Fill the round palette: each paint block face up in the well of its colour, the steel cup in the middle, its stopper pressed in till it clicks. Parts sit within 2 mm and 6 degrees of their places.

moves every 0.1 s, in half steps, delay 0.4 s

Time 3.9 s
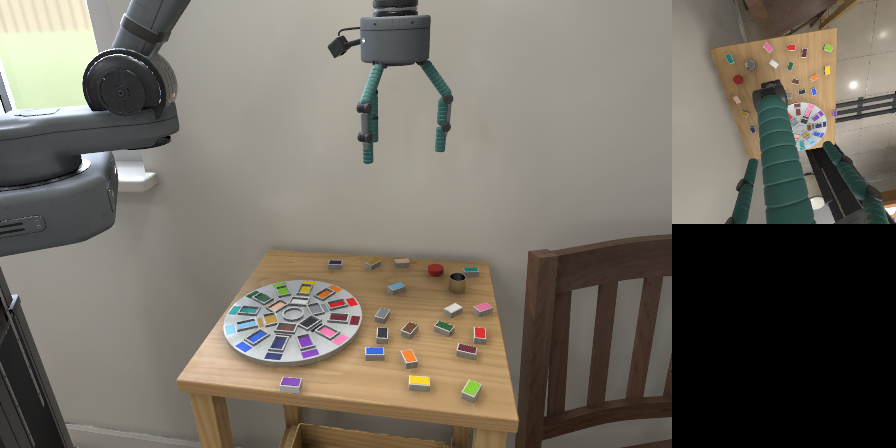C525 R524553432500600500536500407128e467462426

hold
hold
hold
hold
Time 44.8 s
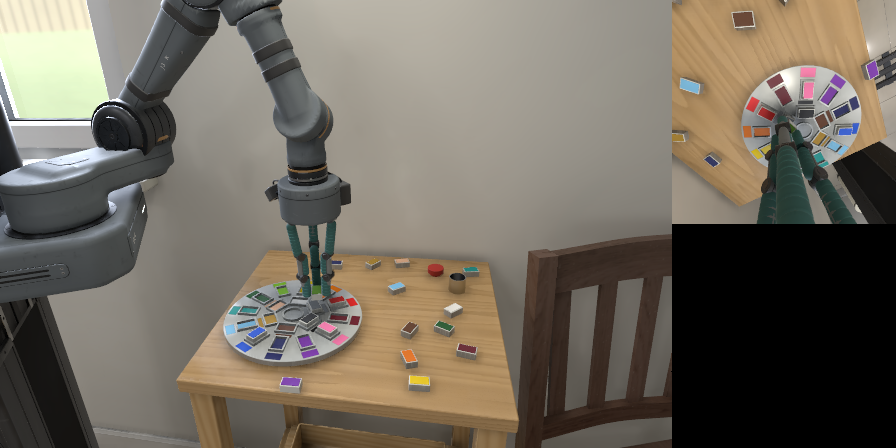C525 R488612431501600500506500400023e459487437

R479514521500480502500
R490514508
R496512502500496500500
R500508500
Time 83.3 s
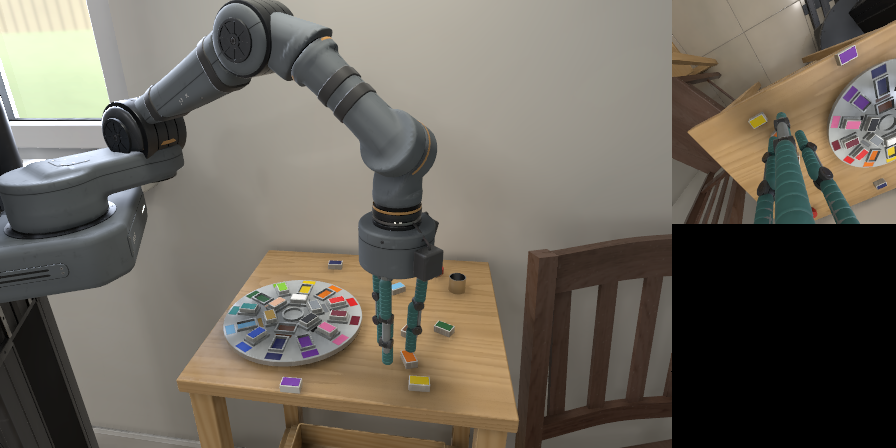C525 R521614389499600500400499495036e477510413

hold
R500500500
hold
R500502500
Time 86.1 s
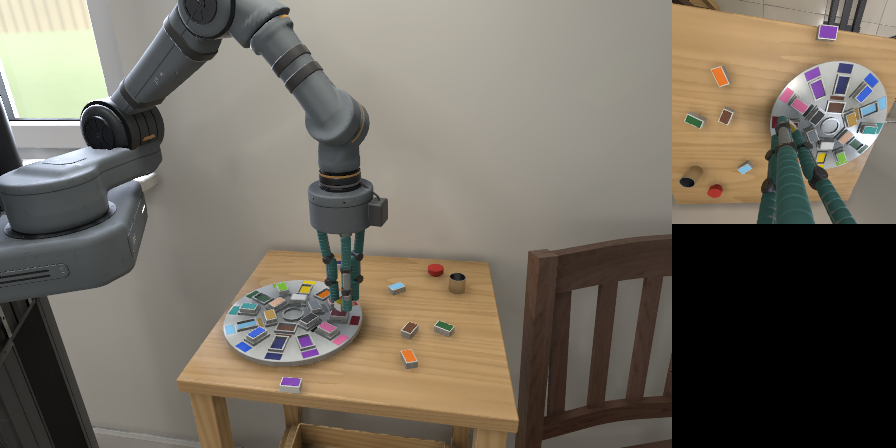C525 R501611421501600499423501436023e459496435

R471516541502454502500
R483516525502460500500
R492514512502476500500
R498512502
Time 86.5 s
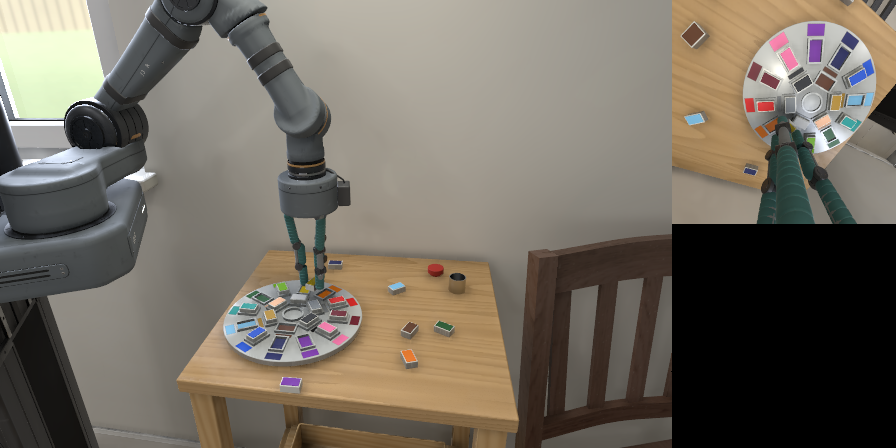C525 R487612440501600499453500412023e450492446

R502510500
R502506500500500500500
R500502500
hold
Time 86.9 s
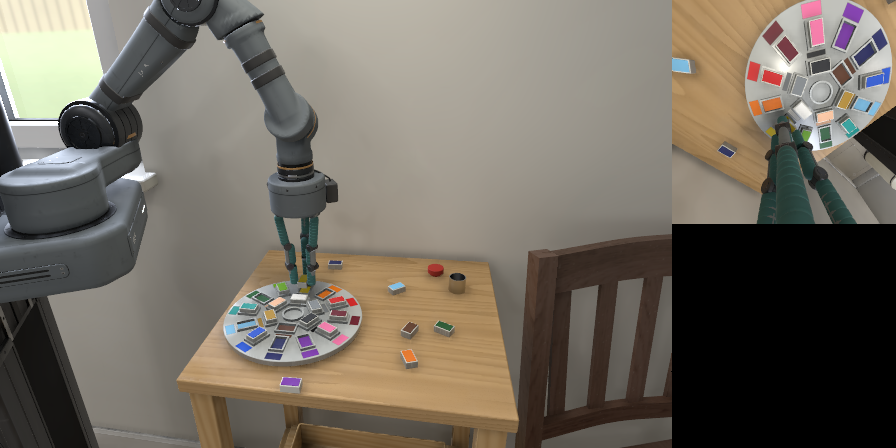C525 R483616446500600500480500402023e449493449

hold
R500510500
R500516500500500500510
R500512500500500500506
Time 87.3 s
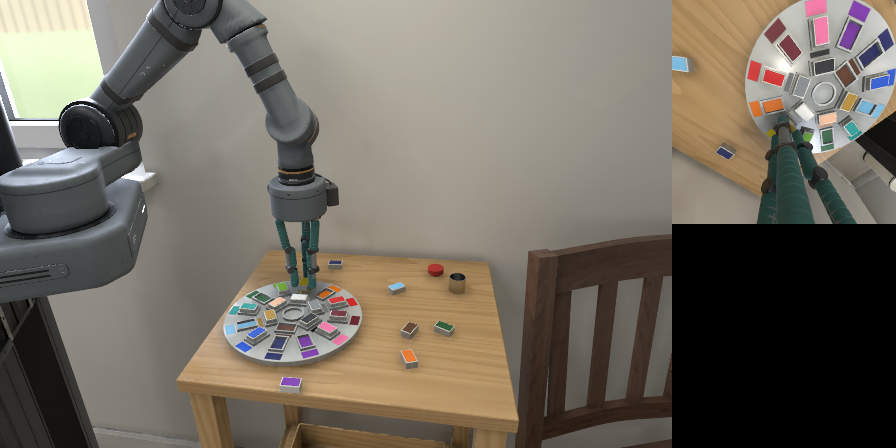C525 R483617446500600500481500402023e450494449

R500504500
hold
hold
hold
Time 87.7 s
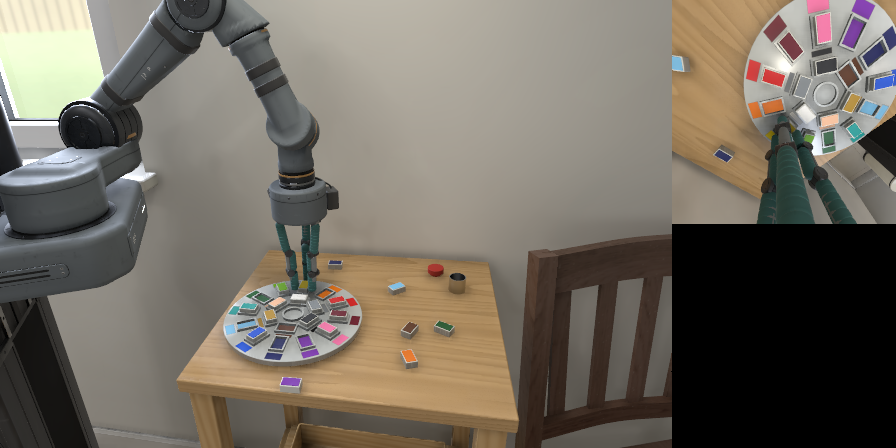C525 R483619446500600500481500402025e451495449

R502486498
R510472494500498500500
R532468483500486500500
R555474472500472500506
R569484464500466500500
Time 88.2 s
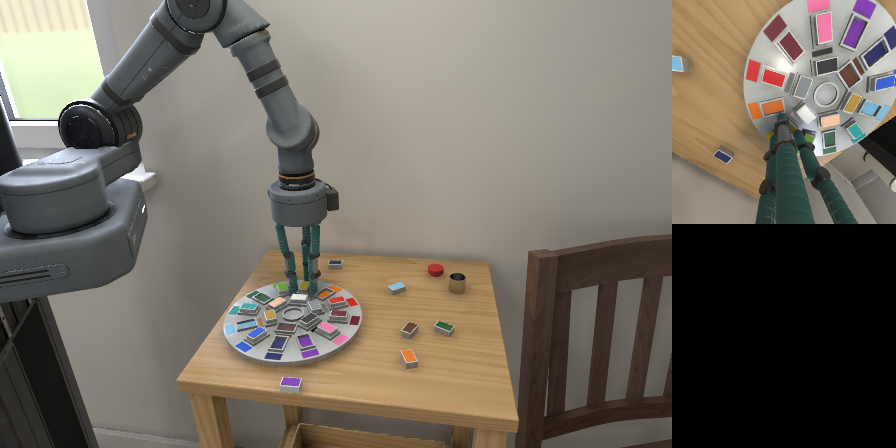C525 R483620446500600500481500402029e452495449

R571490462500466500500
R569494464500466500500
R569498464500464500500
R571500462500464498500
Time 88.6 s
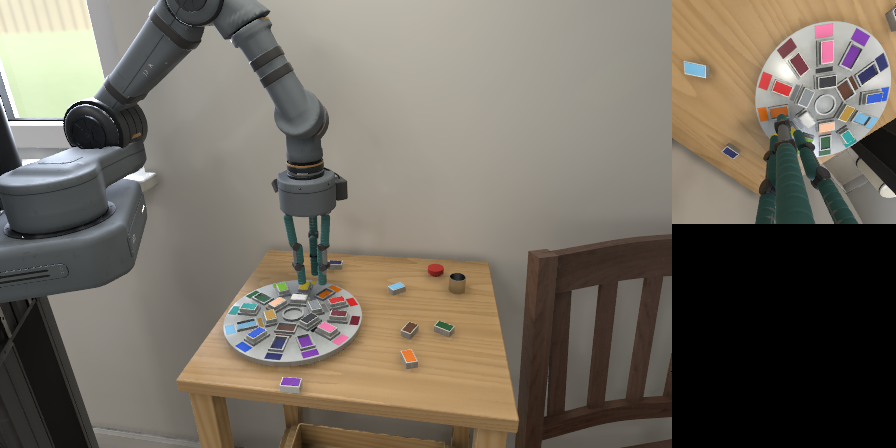C525 R489613443500600500491500400029e453493447

R571502462500466498500
R569502462500466500500e545532475
R571504464502466498500
R571506464502466498500
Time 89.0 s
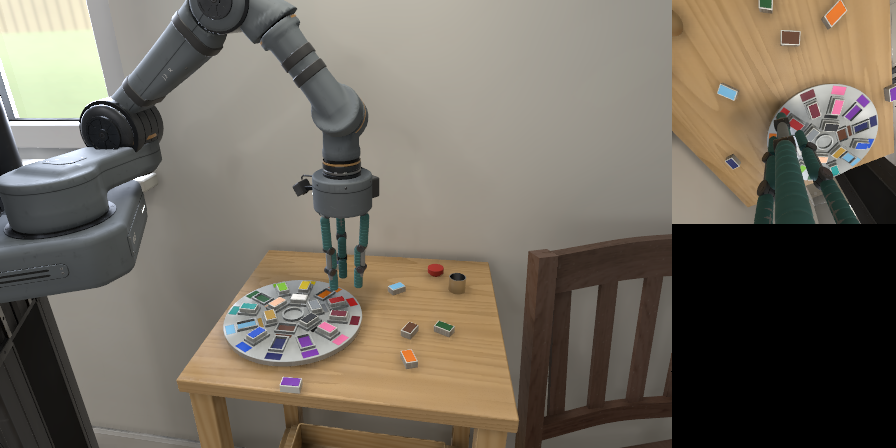C525 R503612436500600500514500401035e463496442

R571508462500466498500
R571510462500464498500
R567512464500464498500
R561516466500466498500
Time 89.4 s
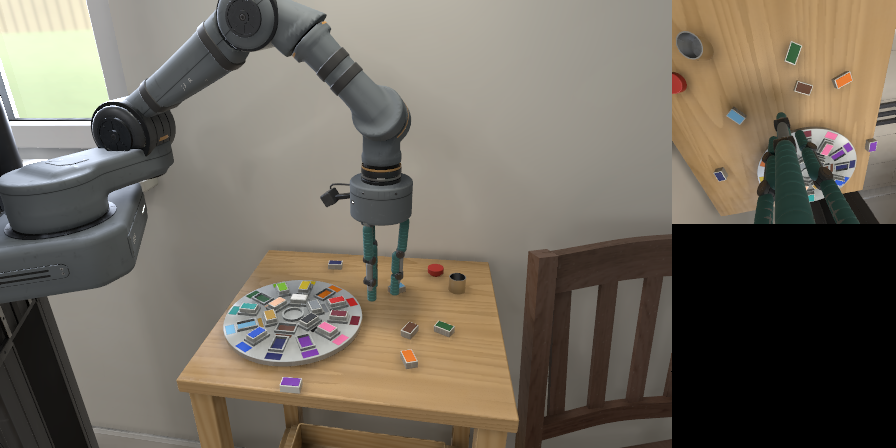C525 R520612427499600500542500409035e474503436

R553518472500468498500
R535518481500476498500
R520514491500486498500
R506508498500494498500
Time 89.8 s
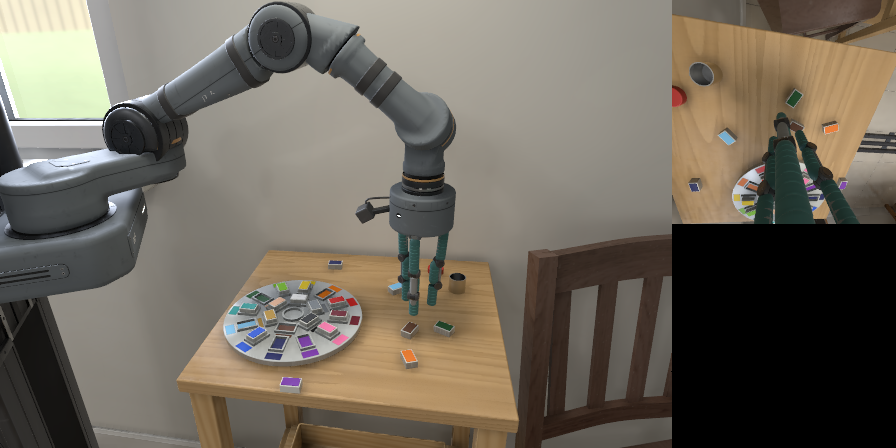C525 R535614419499600500564500424035e485510429

R502502500
hold
hold
R500516500
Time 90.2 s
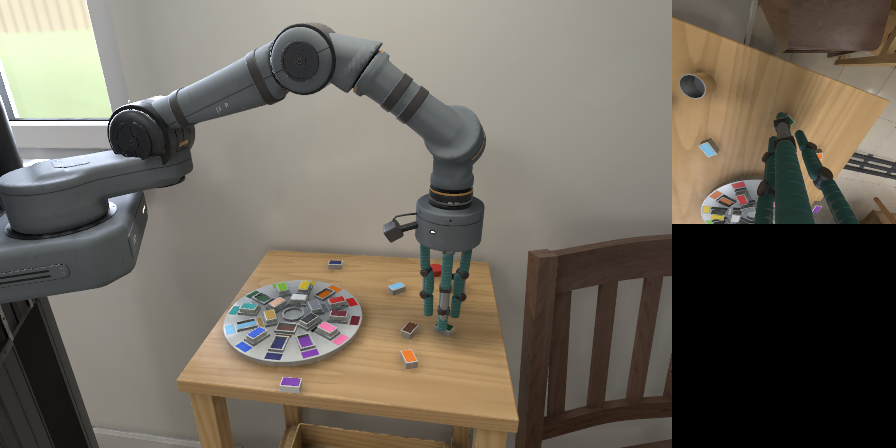C525 R543618414499600500577500436035e492516425

R502528500502500500485
R502524500
hold
hold
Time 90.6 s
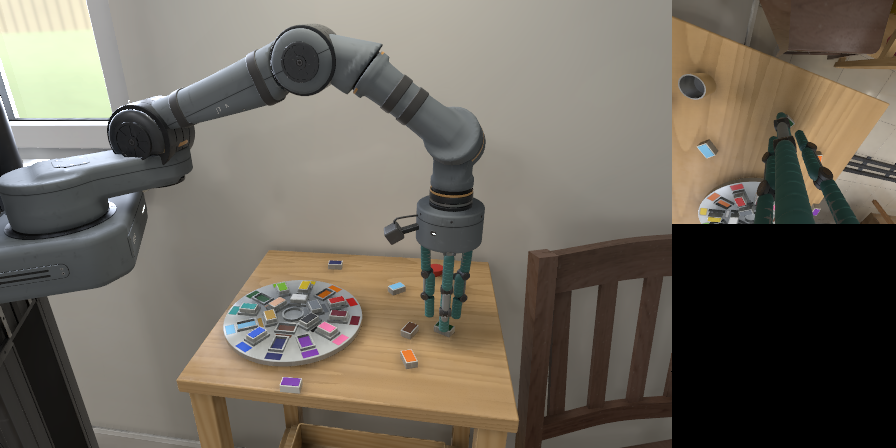C525 R543618414500600500578500437035e492516425

hold
hold
R500502500500500500496
hold
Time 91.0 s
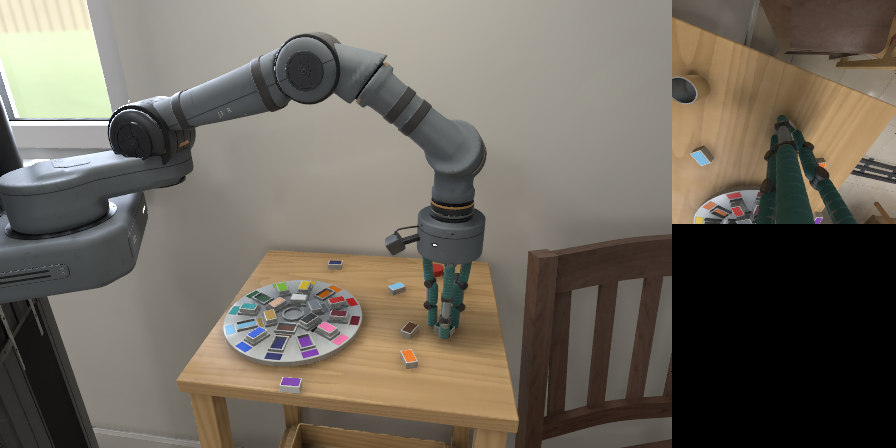C525 R543623414500600501578500437024e493519424

hold
R498484500
R490470502
R466464509
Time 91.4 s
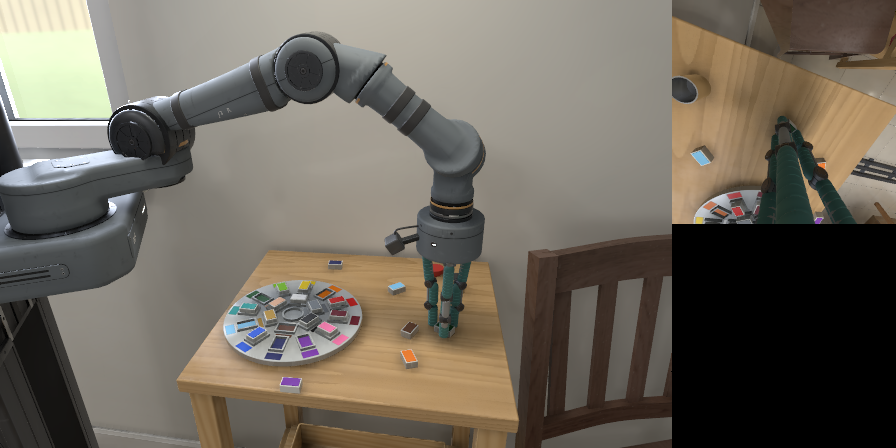C525 R543623414500600501578500437023e493519424

R440466518
R421470526
R409476529498502502500
R403484531
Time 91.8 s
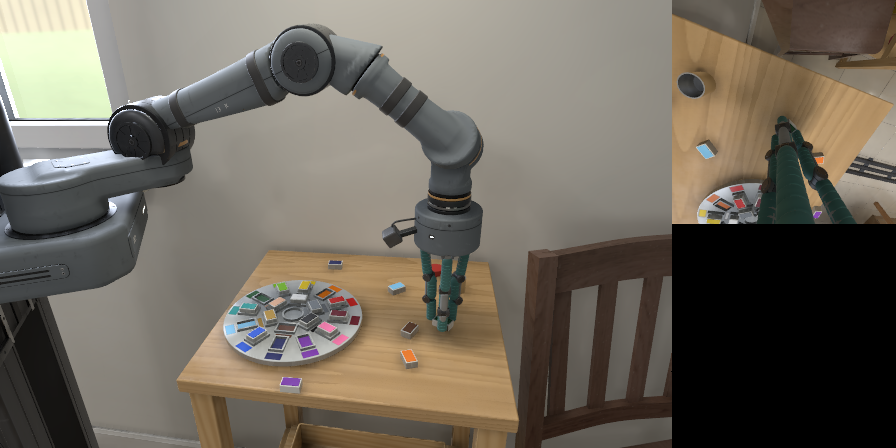C525 R541619415500600501578500437023e491516425

R401488531e433460532
R403492531
R403494529500502502500
R403496529
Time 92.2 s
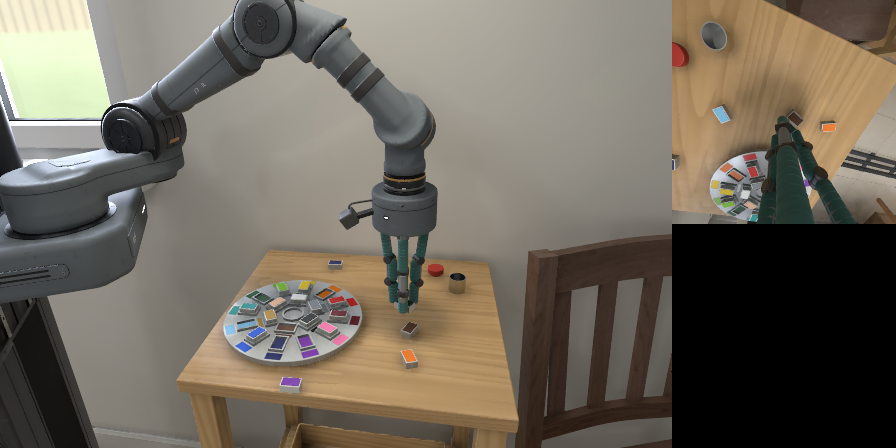C525 R524613420501600500577499437023e479504430

R403498531
R403500531
R401502531500502504500
R403504531
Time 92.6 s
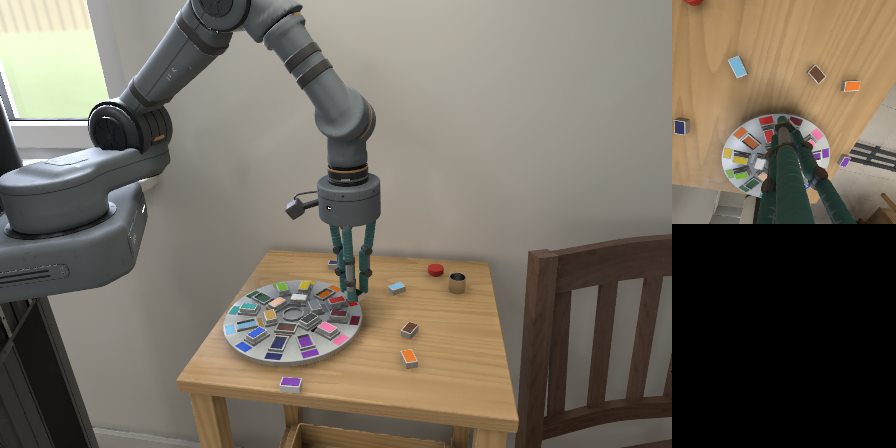C525 R503611426502600500577499436023e465495436

R407508529
R417510526500502502500
R431512522
R450514515
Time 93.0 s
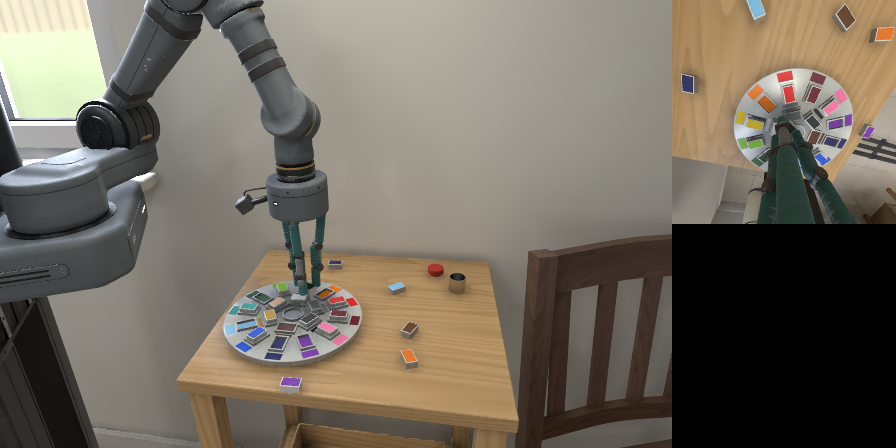C525 R482611433501600500576500435023e451489441

R470516509
R486516504
R496512500
R500508500
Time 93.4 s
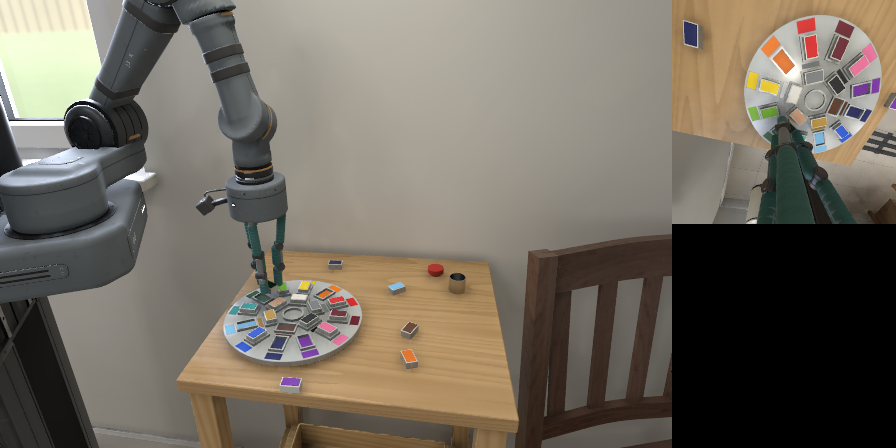C525 R465614438501600500575500434023e442486443

R502506500
hold
hold
hold
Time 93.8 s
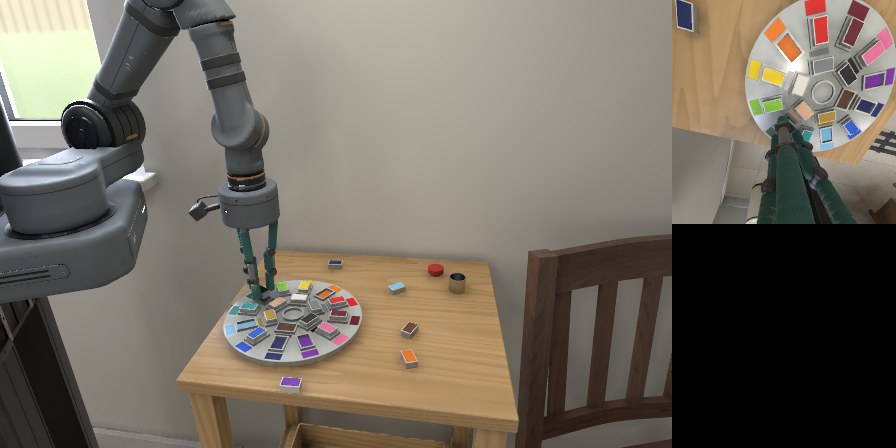C525 R463617439500600500575500434023e443487443

R500508500e496508500
R500516502498500500510e502514504
R500512502498500500506
hold
hold
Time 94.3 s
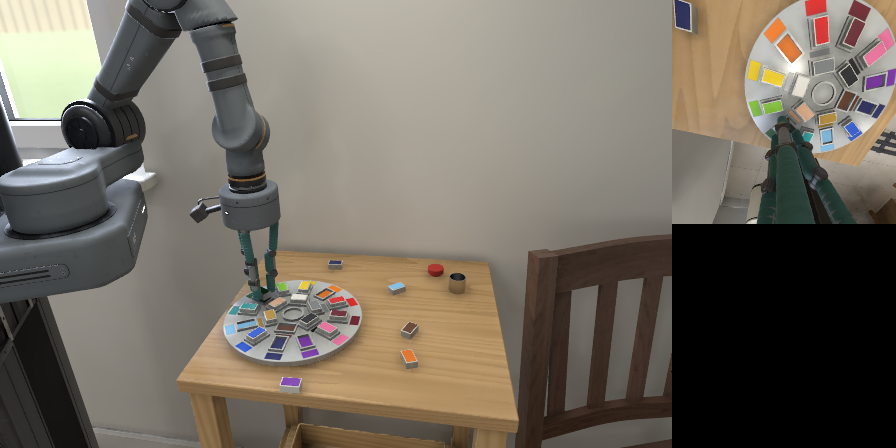C525 R463617439500600500575500434023e444488443

R500500498
hold
hold
hold
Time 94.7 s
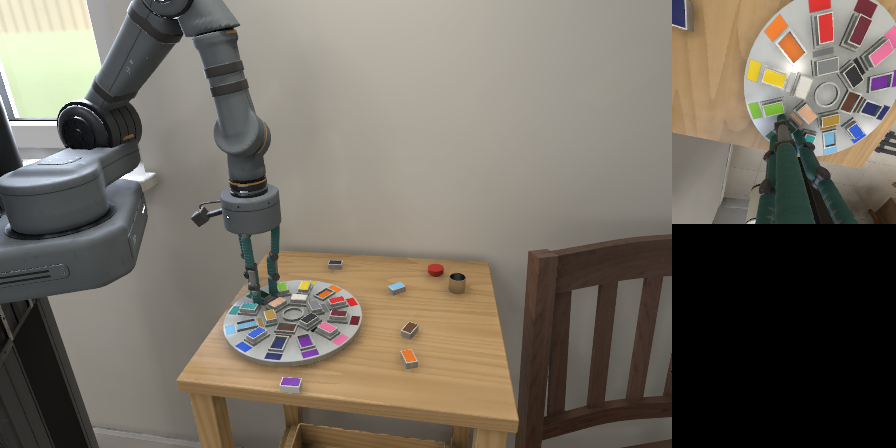C525 R463620439500600500575500434029e444490444

R502486500
R510472502500496500500
R530470505500484500500
R550476507500474500506
R562484506500468500500
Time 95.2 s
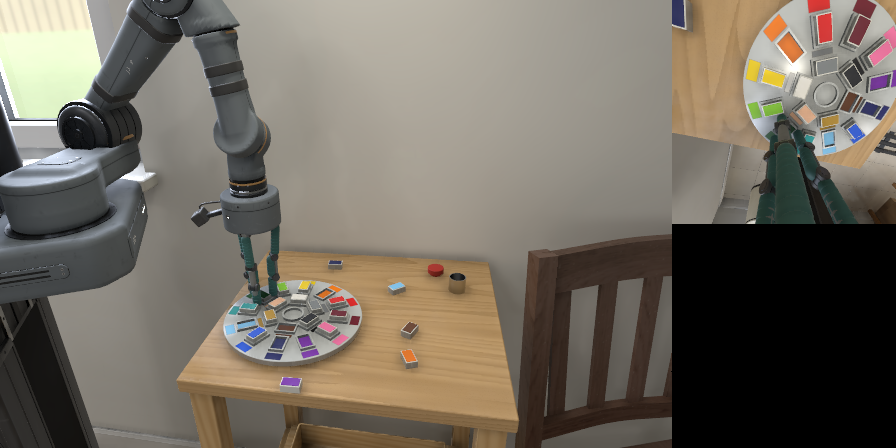C525 R463620439500600500575500434029e444490444

R564490506502466500500
R564494506502466500500
R566496508500466500500
R566498508500466500500
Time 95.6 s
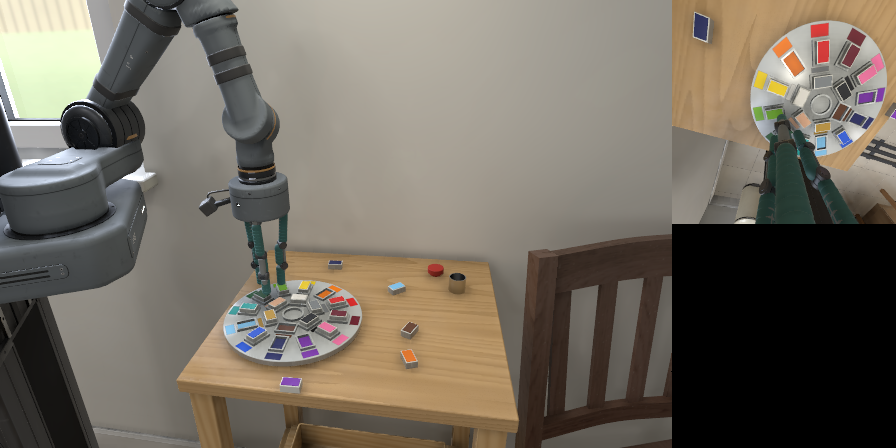C525 R467614440500600499580499441029e443487446

R566500508502466498500
R566502506502466498500
R564502506500466498500
R564504508500466500500
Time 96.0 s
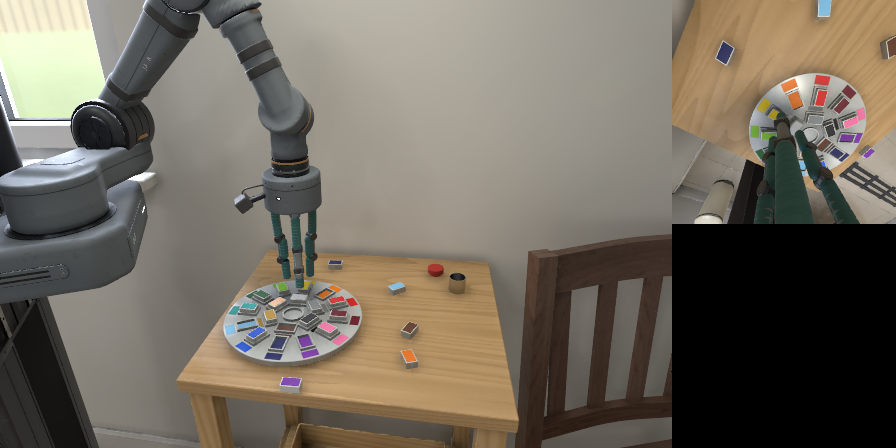C525 R483612442499600500594500466035e451489447

R566504508500466500500
R566506508502466498500
R564508508502466498500
R564508508502466498500
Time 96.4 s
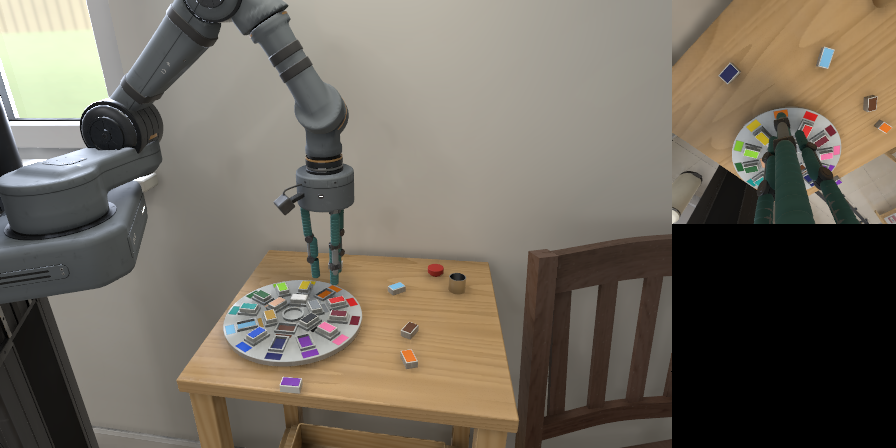C525 R497612443500600500600500491035e460492447

R564510506500466498500
R562516506500466498500e538536501
R556520506502468498500
R540518505502476498500
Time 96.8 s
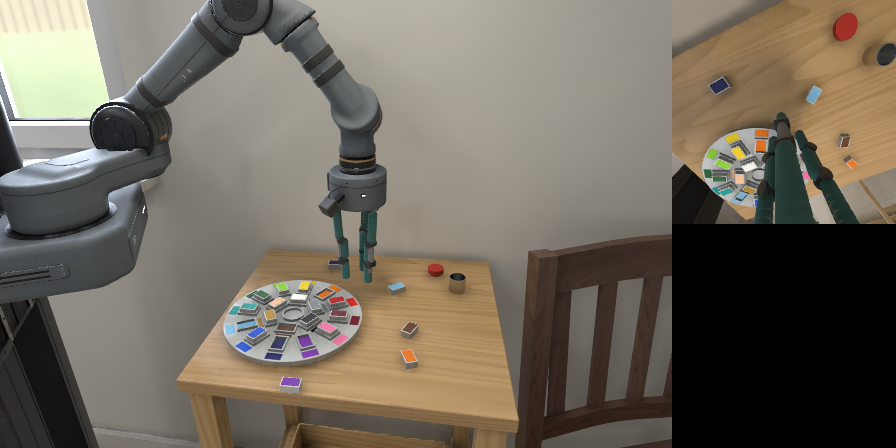C525 R511613445499600500599501517035e469498447

R522514501500486498500
R508508502500494498500
hold
hold
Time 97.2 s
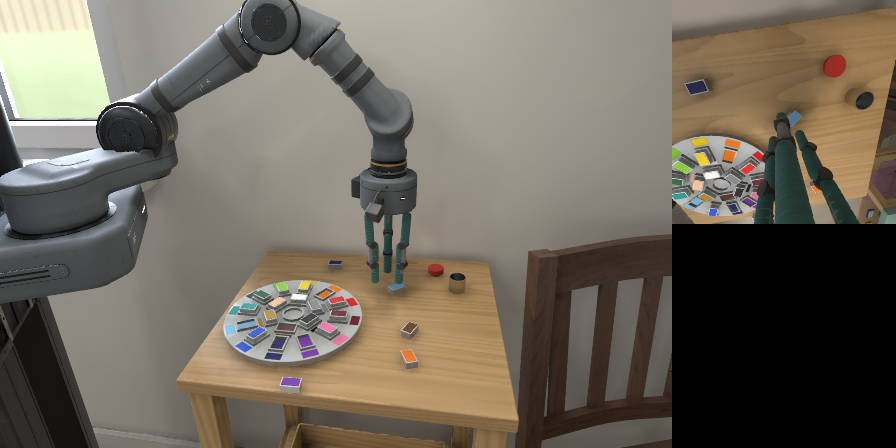C525 R524617447499600500591501541035e479505447

hold
R500514500
R500528500500500500485
R500524500
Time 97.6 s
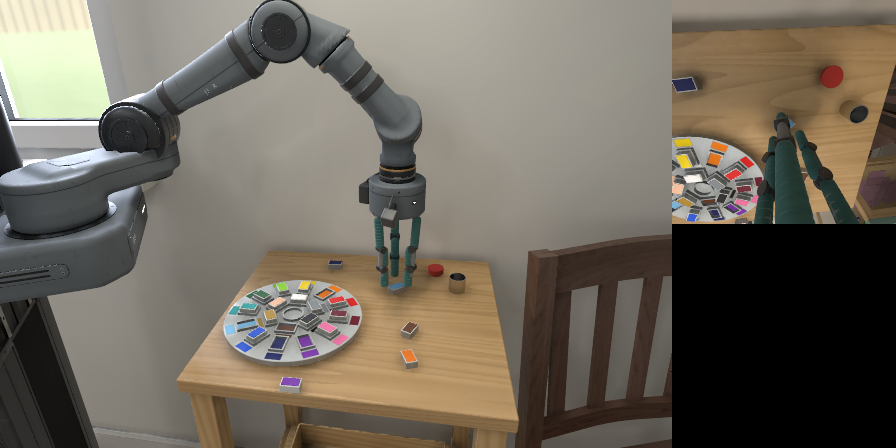C525 R527619447500600500588500547035e481507447

R502510500
hold
hold
hold
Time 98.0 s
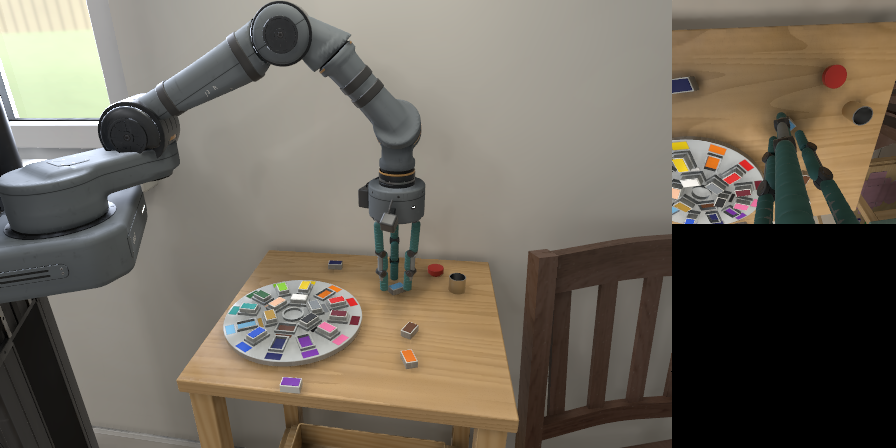C525 R527621447500600500588500547035e482509447

R500500500500500500496
hold
hold
R496486498
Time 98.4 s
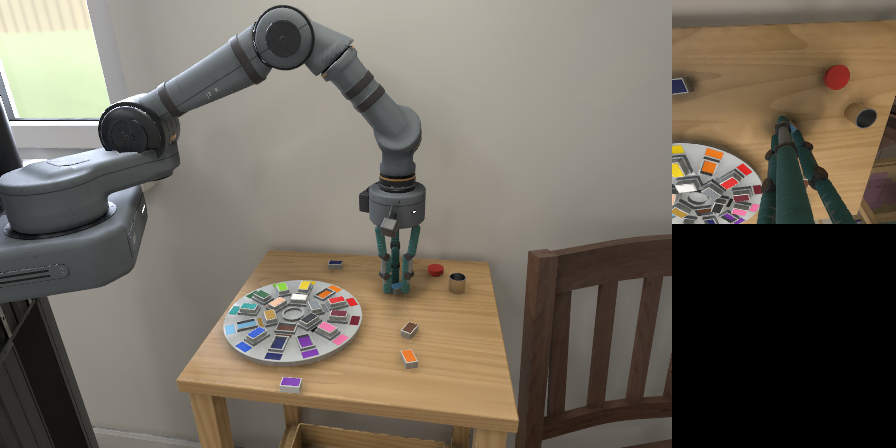C525 R527623447500600500588500547023e482510447

R490470496
R470462487500502500500
R445464478500504500500
R423470468500506502500
R411476463500506502500
R405482461500506502500
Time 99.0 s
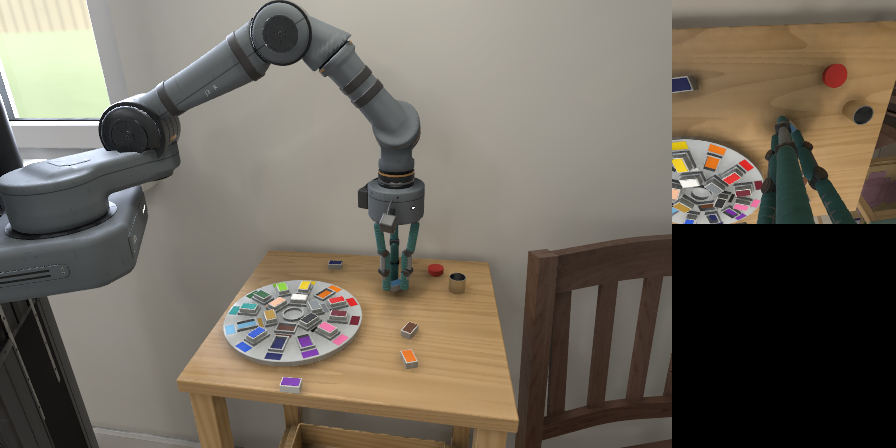C525 R526620447500600500588500547023e481507446

R403488461498506502500e440464486
R403494461e442474486
R403496461498504504500
R403498461500506502500
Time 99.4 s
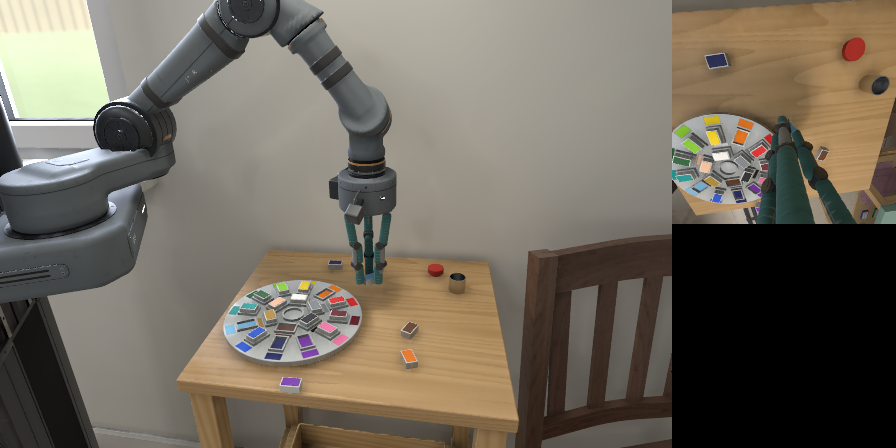C525 R511613440501600501590499543023e470496443

R405500459500506502500
R405504459500506502500
R407508463498506504500
R417512466498506502500e461500475
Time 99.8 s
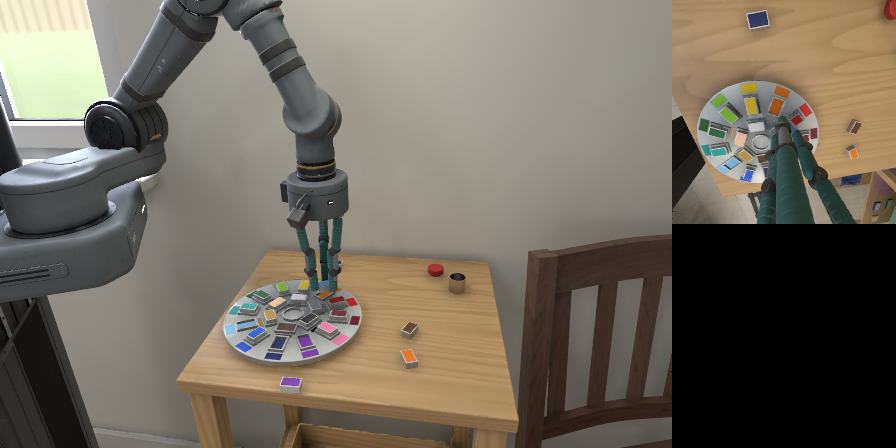C525 R493611433501600500591499541023e457489440

R431514472498504502500e461506481
R451514479500504502500e473508483
R474516487500504502500e490512486
R490516494
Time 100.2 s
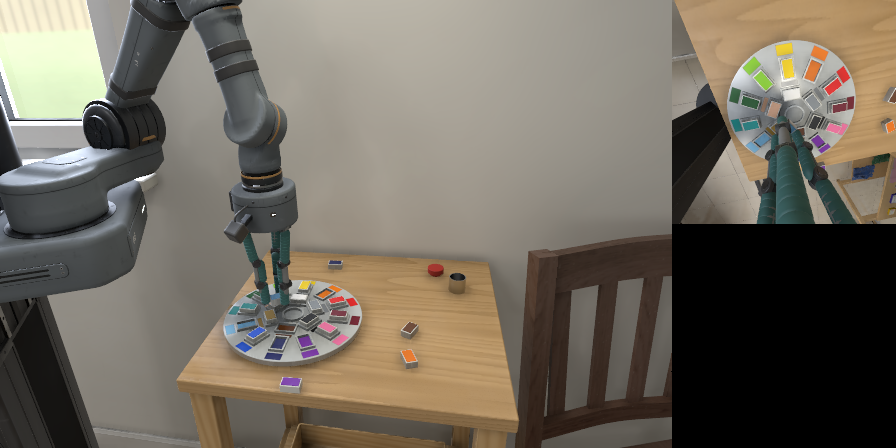C525 R470612423501600500593499536023e447484433

R498514498
R500510500
hold
R500502500
